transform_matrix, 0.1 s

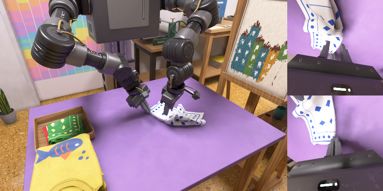R 393 -38 824, 10 43 -90, 40 -84 -36, 2. L 495 13 872, -26 2 -96, 42 -90 -14, 33. Base. Camera 1015 -375 1335, -76 39 -52, 46 89 0
right matrix: 0.912 0.399 0.097 0.393 0.322 -0.842 0.433 -0.038 0.255 -0.363 -0.896 0.824; gripper: 0.002
left matrix: 0.867 0.423 -0.263 0.495 0.444 -0.896 0.024 0.013 -0.225 -0.137 -0.965 0.872; gripper: 0.033
base: 0.000 0.000 0.000

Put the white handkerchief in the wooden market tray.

right matrix: 0.912 0.399 0.097 0.393 0.322 -0.842 0.433 -0.037 0.254 -0.364 -0.896 0.825; gripper: 0.000
left matrix: 0.797 0.554 -0.241 0.489 0.570 -0.822 -0.001 0.026 -0.198 -0.137 -0.971 0.883
